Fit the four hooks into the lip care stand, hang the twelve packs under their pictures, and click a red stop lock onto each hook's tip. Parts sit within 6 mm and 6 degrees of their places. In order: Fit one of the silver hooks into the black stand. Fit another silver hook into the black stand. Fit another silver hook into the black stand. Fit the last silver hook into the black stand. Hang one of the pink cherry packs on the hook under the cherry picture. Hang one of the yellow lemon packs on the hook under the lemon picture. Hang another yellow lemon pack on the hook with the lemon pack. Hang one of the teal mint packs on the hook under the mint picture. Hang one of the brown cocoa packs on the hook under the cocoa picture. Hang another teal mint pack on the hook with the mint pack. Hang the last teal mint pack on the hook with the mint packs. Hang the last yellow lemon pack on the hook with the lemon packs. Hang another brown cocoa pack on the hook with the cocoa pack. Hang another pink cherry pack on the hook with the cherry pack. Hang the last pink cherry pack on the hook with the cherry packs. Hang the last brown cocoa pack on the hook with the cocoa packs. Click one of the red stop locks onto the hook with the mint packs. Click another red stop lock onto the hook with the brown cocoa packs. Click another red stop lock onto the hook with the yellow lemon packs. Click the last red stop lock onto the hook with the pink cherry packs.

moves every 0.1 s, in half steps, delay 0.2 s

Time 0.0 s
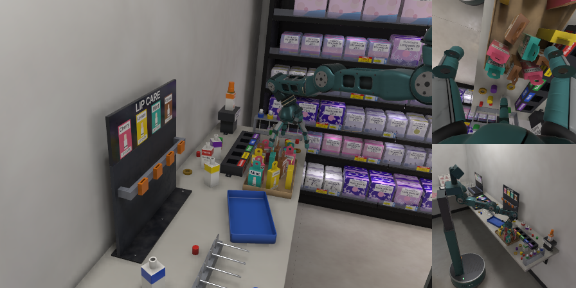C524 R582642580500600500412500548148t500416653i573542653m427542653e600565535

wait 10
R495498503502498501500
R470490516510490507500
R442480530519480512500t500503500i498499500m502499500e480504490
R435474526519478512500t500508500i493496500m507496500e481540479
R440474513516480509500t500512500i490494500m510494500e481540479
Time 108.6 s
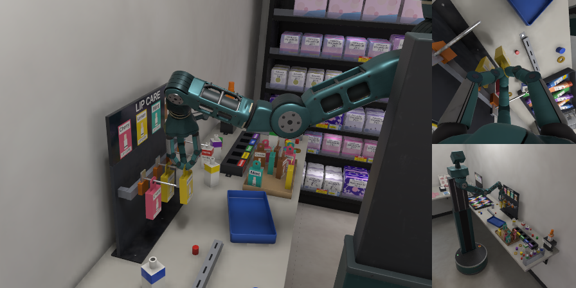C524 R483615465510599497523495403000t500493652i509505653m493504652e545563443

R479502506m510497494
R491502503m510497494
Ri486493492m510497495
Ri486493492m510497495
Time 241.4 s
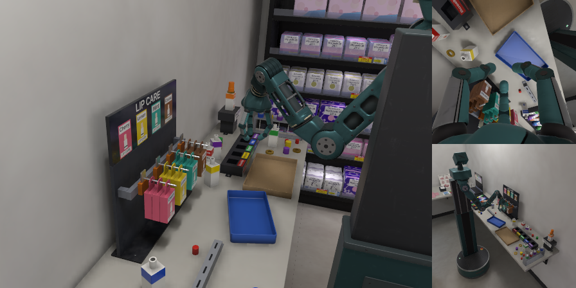C524 R542613520496600503518503402036t500474652i522513652m478513652e593599475

R589528565506508508500
R587528565508508507500
R587528565508508507500
R585528564508508507500
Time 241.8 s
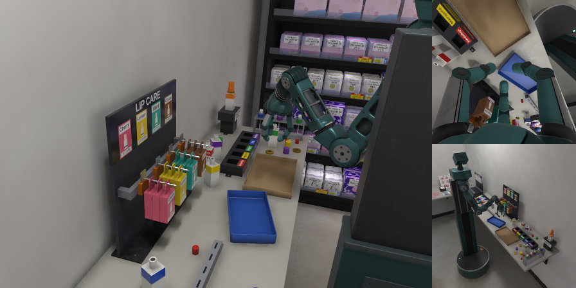C524 R562619534491599508513509401036t500474652i522513652m478513652e607604474

R579526562506506506500
R571526556507506504500
R559520546507506504500
R546516533505504504500
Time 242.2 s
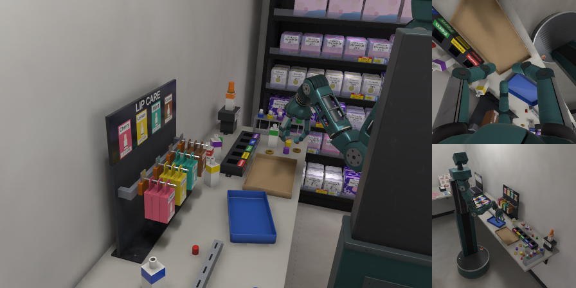C524 R579625548486598513508514401036t500474652i522513652m478513652e615605473

R526508518
R508504507
hold
hold
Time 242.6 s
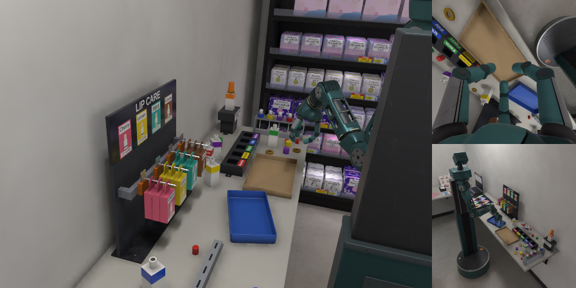C524 R587628554484597516505517402036t500474652i522513652m478513652e618606473

hold
hold
B503500504
B514500514
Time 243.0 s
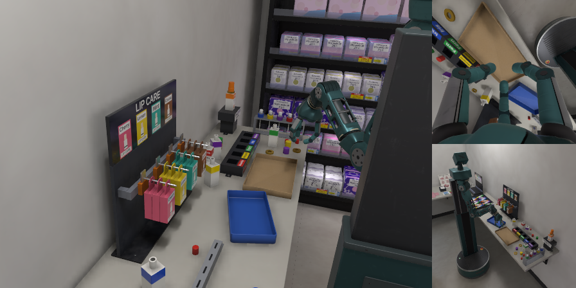C524 R587628554485597516505517402036t500474652i522513652m478513652e618606473

B528501528
R500502508 B542502543
B552503553
R499506510 B559503558
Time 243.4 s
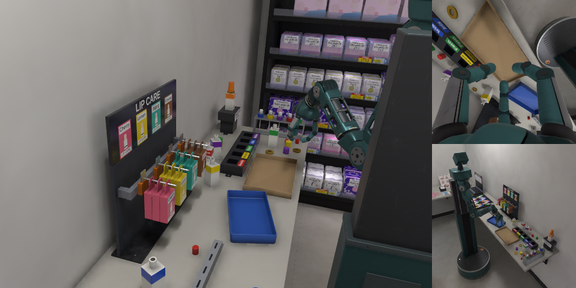C524 R582627558484597516510518402036t500474652i522513652m478513652e618606483

B561503559
B558503557
B551503552
B541502541
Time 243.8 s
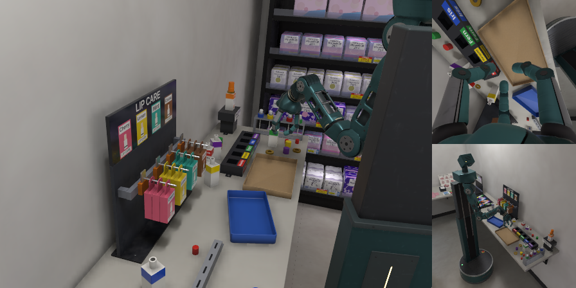C524 R567628576481597512527517405036t500474652i522513652m478513652e614606507

B528501526
R501496496 B514500511
R504496495 B508500497
B516500482
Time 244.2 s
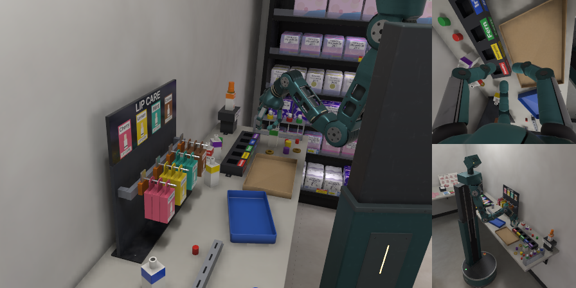C524 R555628585480598510537516409036t500474652i522513652m478513652e611606519

B531499466
R501502511500502500500 B545498453
R502508521 B555498444
B561497440
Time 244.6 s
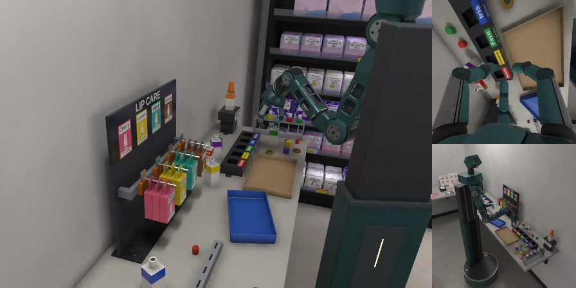C524 R562627596481597513531518407036t500474652i522513652m477513652e614606531

B561497438
B557497442
B549498450
B538499460
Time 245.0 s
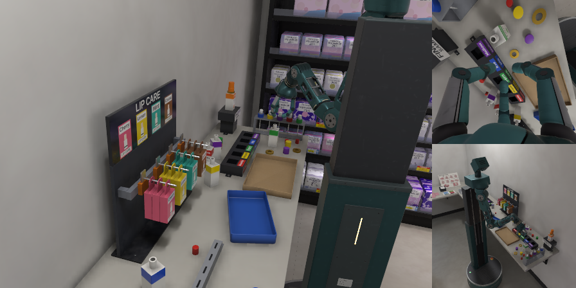C524 R584628634484598515513517402036t500474652i522513652m477513652e624606558

B525499474
hold
R494496492
hold
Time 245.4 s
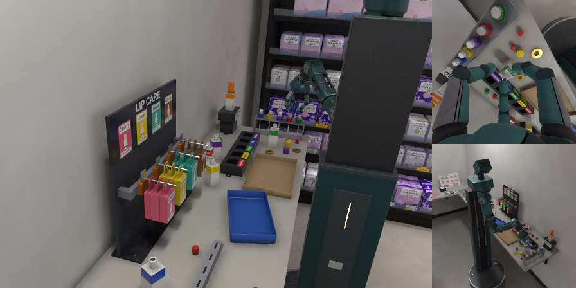C524 R601628652485598516503517401036t500474652i522513652m477513652e630606570

hold
hold
hold
R494534505497498501500
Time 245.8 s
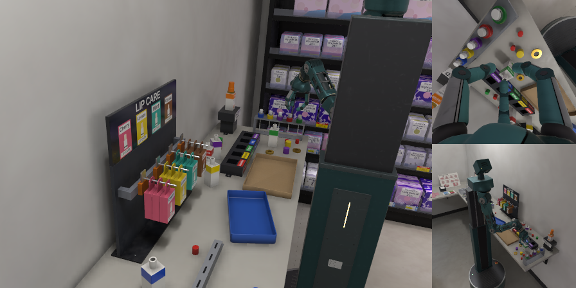C524 R599627649485597517503518402036t500474652i522513652m477513652e630606569

R486560498499496502500
R488558492
R494538494
R498518499500500500500
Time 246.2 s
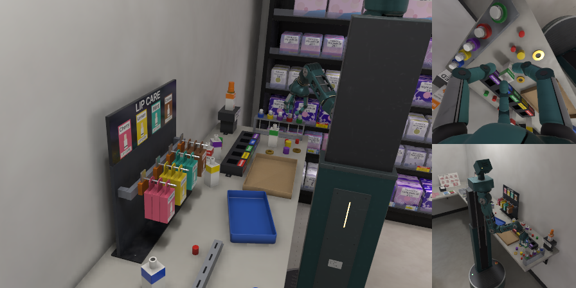C524 R598636650484597516505517402036t500474652i522513652m477513652e631607566

hold
hold
hold
hold
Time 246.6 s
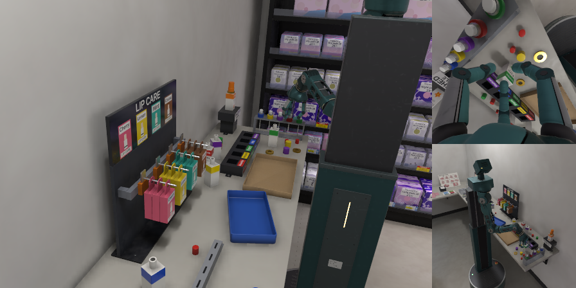C524 R598639650484597516505517402036t500474652i522513652m477513652e631607565

hold
hold
R503510499
R504526499501500498500
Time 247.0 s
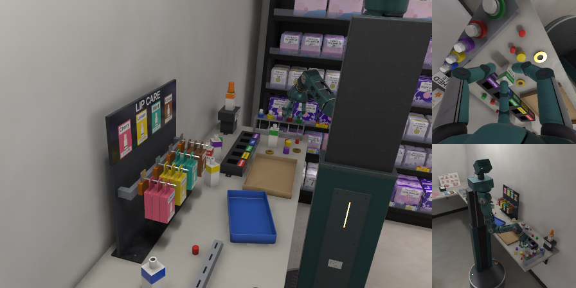C524 R598639650484597516505517402036t500474652i522513652m477513652e631607565

R504552499
R502572501
R500578500
R500572500
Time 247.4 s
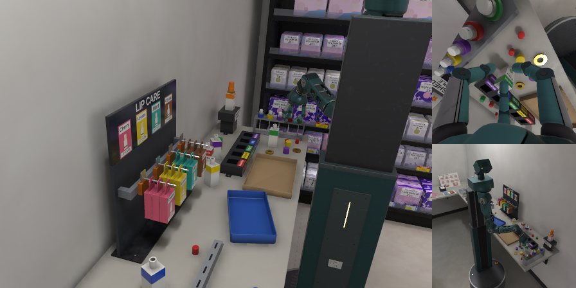C524 R598647650485598516505517402036t500474652i522513652m477513652e632607563

R500554500
R500534500
R501516498
hold
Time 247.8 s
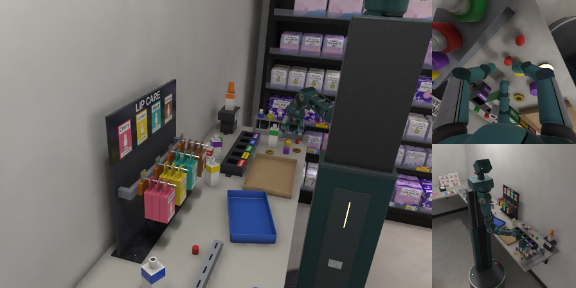C524 R598660650485598516505517402036t500474652i522513652m477513652e632607562

hold
hold
hold
R499514504
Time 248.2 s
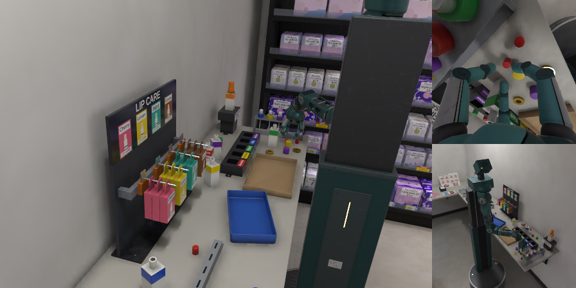C524 R598662650485598516505517402036t500474652i522513652m477513652e633607562

R498526506501500503500
R499534504
R500536500
R500530500
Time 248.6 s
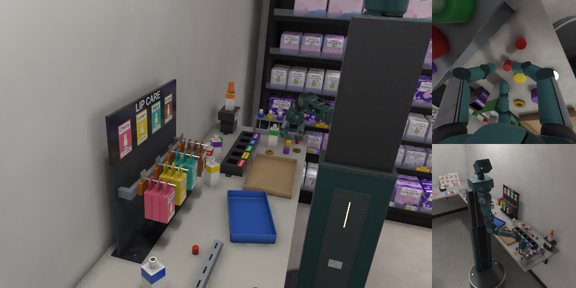C524 R598665650484597517505518402036t500474652i522513652m477513652e632607562

R500520500
R500512500
R500508500
hold
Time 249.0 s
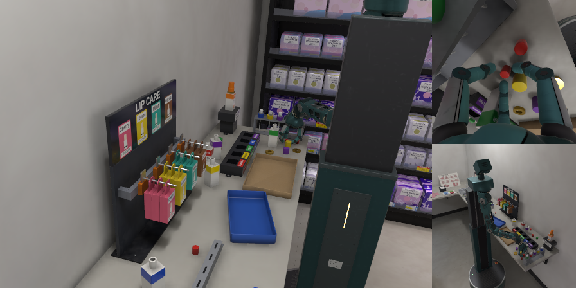C524 R598671650484597517505518402036t500474652i522513652m477513652e632607563

hold
Rt500503500i498499500m502499500
Rt500505500i496498500m504498500
Rt500505500
Rt500505500i496498500m504498500
Rt500505500i496498500m504498500
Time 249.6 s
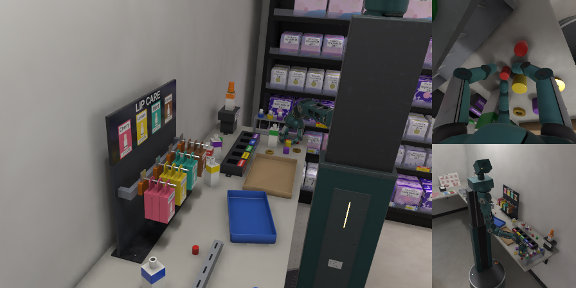C524 R598672651484597517505518402031t500477652i521512652m479512652e632607563

Rt500505500i496498500m504498500
Rt500505500i496498500m504498500
Rt500505500i496498500m504498500
Rt500501500i499500500m502499500
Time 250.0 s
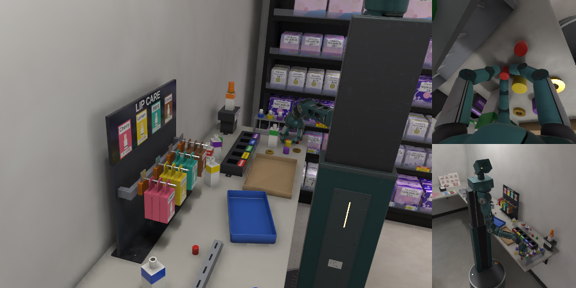C524 R598672650484597517505518402019t500484653i516509652m484509652e632607563

Rt500503498i496498498m504498498
Rt500506496i491495495m508495495
Rt500509495i489493493m511494493
Rt500508496i489494494m510494494
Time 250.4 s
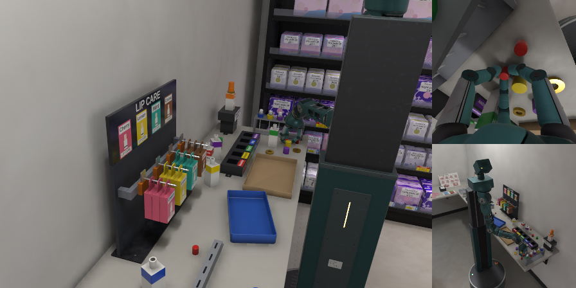C524 R598672650484597517505518402016t500485652i515508653m485508653e632607563

hold
hold
R500492500
R500482500
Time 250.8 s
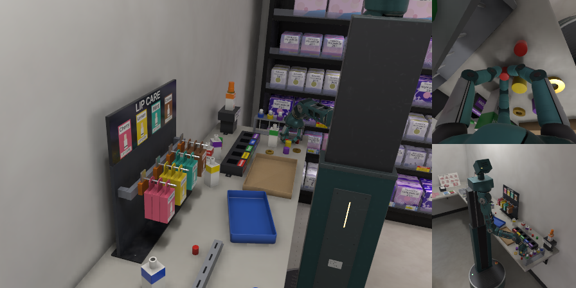C524 R598672650484597517505518402014t500486652i514508651m486508652e632607563

R501466498
R501450498
R500428500
R500412500
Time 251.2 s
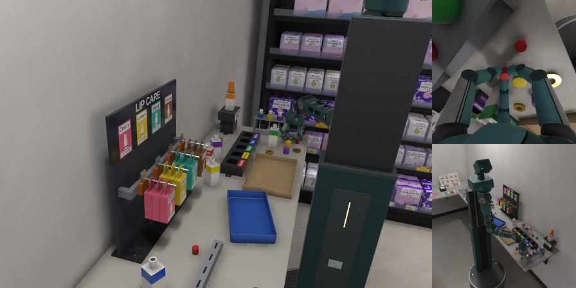C524 R598665650484597517505518402014t500486652i514508652m486508652e633607562

R500404500
R500400500498500499500
R497406495493502502500
R493414487489506507500
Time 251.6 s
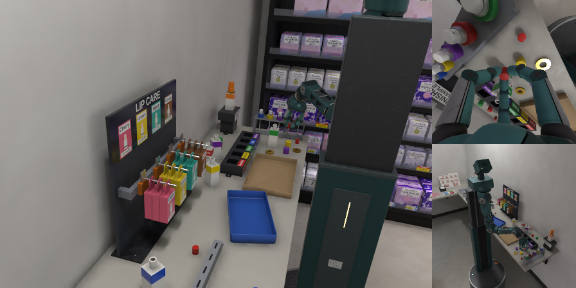C524 R598645650484597517505518402014t500486652i514508652m486508652e632607563

R491424482484508512500
R488432477478510516500
R486442472476512518500
R483448467473512519500
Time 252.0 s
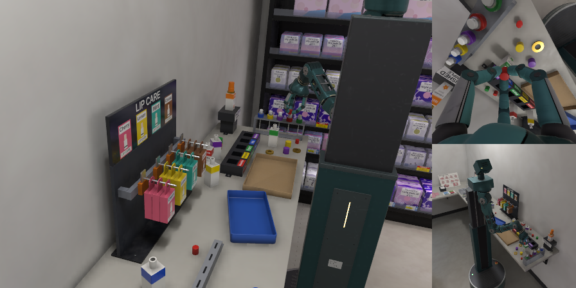C524 R596628646477597507498507400014t500486652i514508652m486508652e630605570

R480458464473514521500
R478466464471514520500
R476472461470514522500
R477478459470514522500
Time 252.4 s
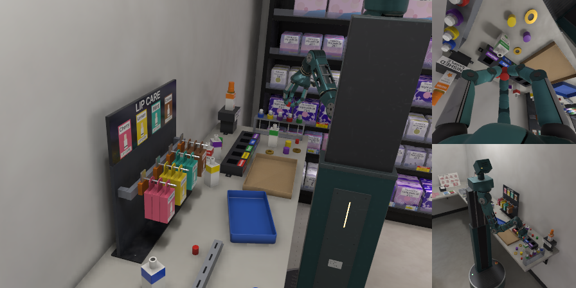C524 R592619639464593494490490401014t500486652i514508652m486508652e628604575

R475484459471514520500
R471490458469512520500
R469494457469512520500
R472498456469514520500
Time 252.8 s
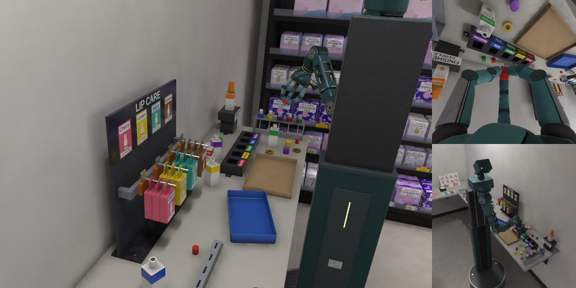C524 R586615630449583480483467407014t500486652i514508651m486508652e628603578

R472502456469514520500
R470506455469514518500
R470508455467512517500
R470508455467512517500
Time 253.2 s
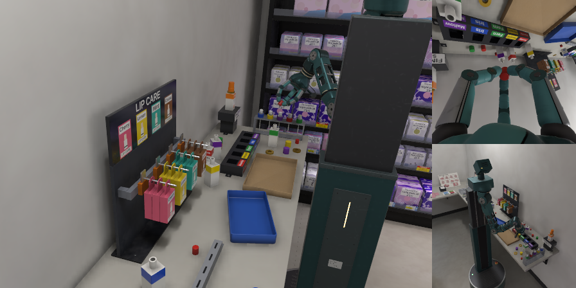C524 R579614621435569468481444419014t500486652i514508651m486508652e629604575

R471512453468512515500i491495496m510494495
R471512453466514515500
R471512453466514515500
R471514453467512513500
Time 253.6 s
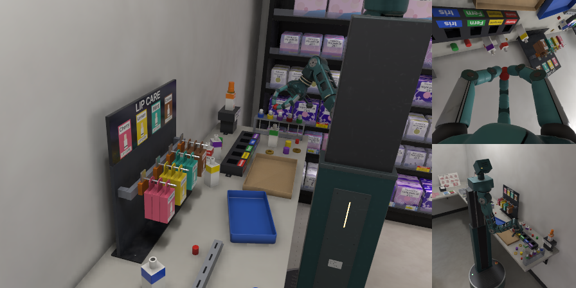C524 R571616609423549460482422440014t500486652i514508652m486508652e631606567

R471514453465512512500
R473514452465512512500
R473514452465512510500
R473514452465512510500
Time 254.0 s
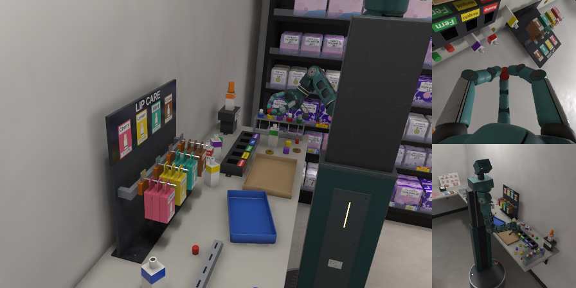C524 R566618600416533457485409460014t500486652i514508652m486508652e633607562

R473512452464512510500
R475512452464512508500
R474512454464512508500
R474510454464512508500
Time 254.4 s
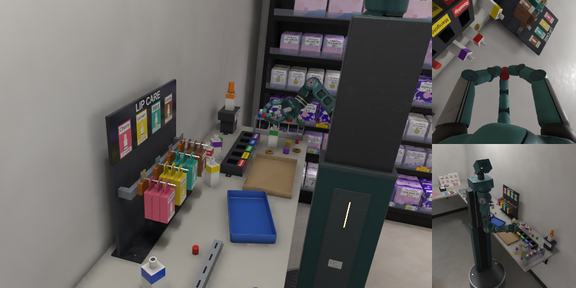C524 R559621589410513459490401490014t500486652i514508652m486508652e636608552

R476508455465510506500
R476508455465510506500
R476508455463510505500
R478506456463510503500
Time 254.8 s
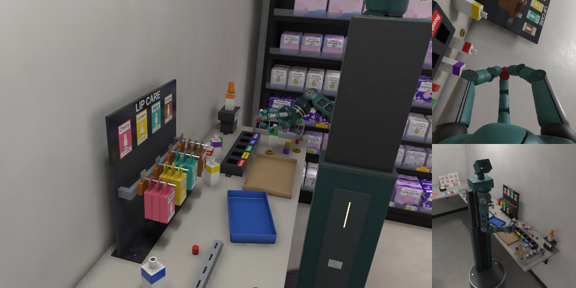C524 R553622579406498465495402517014t500486652i514508652m486508652e640608546

R478504456463508503500t500507497i490495495
R478504456463508503500
R480502458463508503500
R481502461462508501500
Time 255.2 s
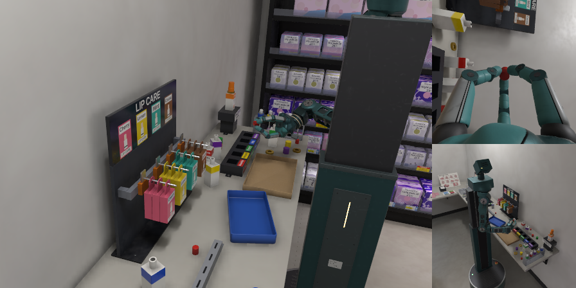C524 R548623570404487474500410544014t500486652i514508652m486508652e644608541

R481500461462506501500
R481500461462504501500
R482500463463504499500
R482498463463504497500
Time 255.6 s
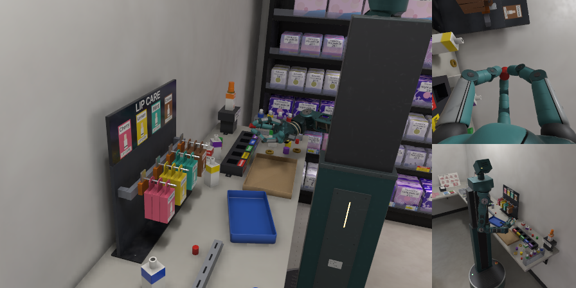C524 R544623561403480483504426567014t500486652i514508652m486508652e648607540

R482498463463504497500
R483498466461504498500
R485498466461502496500
R485498468463500497500
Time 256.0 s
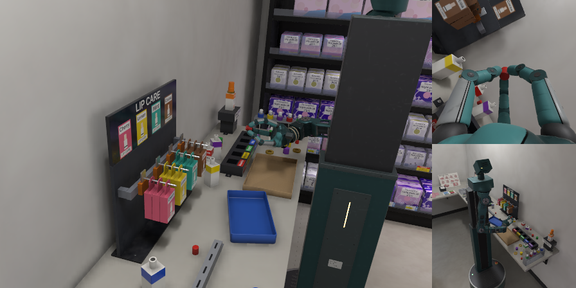C524 R540622555403479492505444583014t500486652i514508652m486508652e651607541

R482496469464500495500
R482496469462500494500
R484496470462500494500
R486496471462500494500
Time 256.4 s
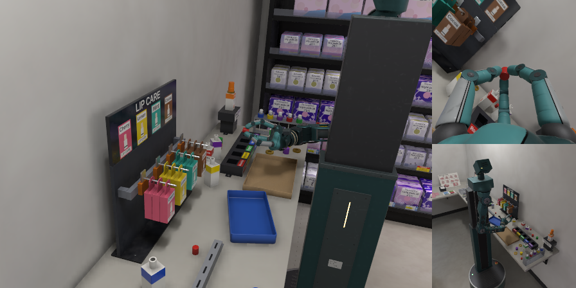C524 R536622547402481499504473596014t500486652i514508652m486508652e652607545

R487494473463500493500
R487494473463500493500
R487494475463498493500
R486494477463498493500
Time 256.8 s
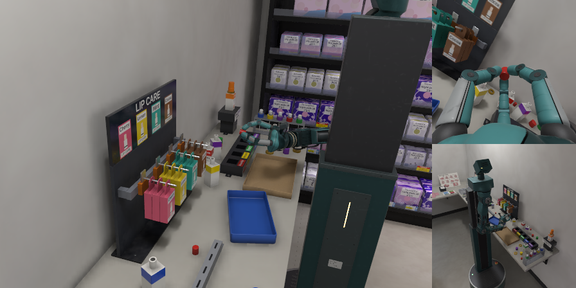C524 R533621542401486504504498600014t500486652i514508652m486508652e652607547

R486492479463498493500
R488494479464498493500
R491496482465500491500
R492496485467500492500
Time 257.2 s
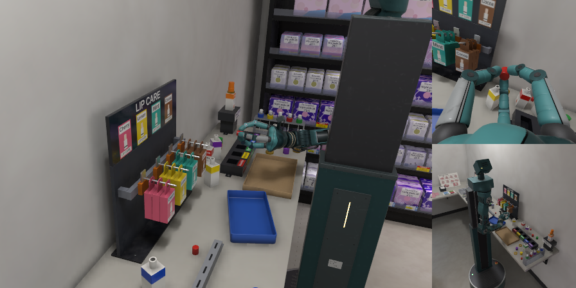C524 R530620538400493506504525597014t500486652i514508652m486508652e651607549

R493494487473498494500
R495496490478498495500
R497498495488500498500
hold
